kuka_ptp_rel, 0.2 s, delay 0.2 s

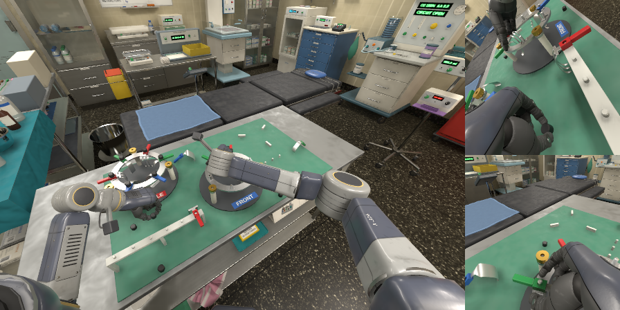R joints 1 71 -84 71 23 -68 122, 618 118 105, 30 52 -80, 87 -49 1, 17, tips 16 25 124, 16 68 125, 7 44 68, -10 41 60, -22 40 55. L joints 88 31 -66 108 60 -92 -44, 400 298 43, 0 0 -100, -74 68 0, 3, tips 15 -34 124, 16 -61 125, 7 -44 69, -10 -40 61, -21 -39 55. Torso joints 589. Base. Camera 116 6 605, 73 4 -68, 6 -100 0

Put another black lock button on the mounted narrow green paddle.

R: PTP_REL {A1 8.92, A2 2.87, A3 -1.04, A4 7.63, A5 8.08, A6 0.22, A7 -11.44}
R: GRIP(18.0)
R: SET_thumb({thumb_x 0.1, thumb_y 2.5, thumb_z 0.0})
R: SET_middle({middle_x 0.3, middle_y -0.3, middle_z 1.2})
R: SET_little({little_x 0.5, little_y -0.2, little_z 1.2})
L: PTP_REL {A1 -12.20, A2 7.86, A3 2.10, A4 -4.41, A5 0.60, A6 3.31, A7 9.32}
L: GRIP(0.0)
L: SET_middle({middle_x 0.1, middle_y -0.1, middle_z -2.4})
L: SET_ring({ring_x 0.1, ring_y -0.4, ring_z -1.3})
L: SET_little({little_x -0.4, little_y -1.1, little_z -1.4})
